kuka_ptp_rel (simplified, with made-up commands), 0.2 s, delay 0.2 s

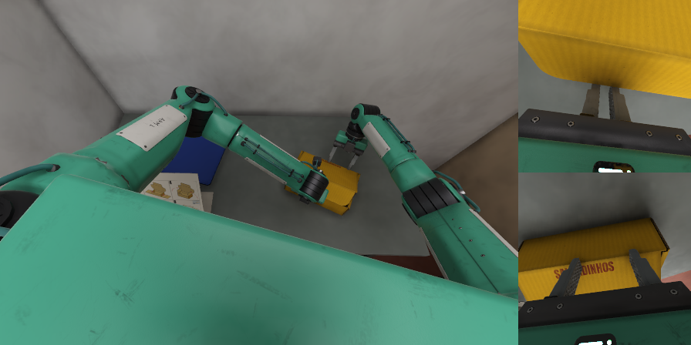R joints 51 12 -52 43 58 -99 34, 646 -173 92, -40 8 -91, -20 -98 0, 70. L joints 68 7 -115 96 41 -68 96, 472 -69 97, 34 -7 -94, -21 -98 0, 14. Torso joints 844. Base. Camera 117 18 818, 47 13 -87, 27 -96 0

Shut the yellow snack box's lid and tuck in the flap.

R: PTP_REL {A1 -0.02, A2 0.03, A3 0.00, A4 0.11, A5 0.01, A6 -0.04, A7 0.06}
R: GRIP(70.0)
L: PTP_REL {A1 0.60, A2 -0.44, A3 -0.03, A4 -1.73, A5 1.19, A6 1.14, A7 -1.18}
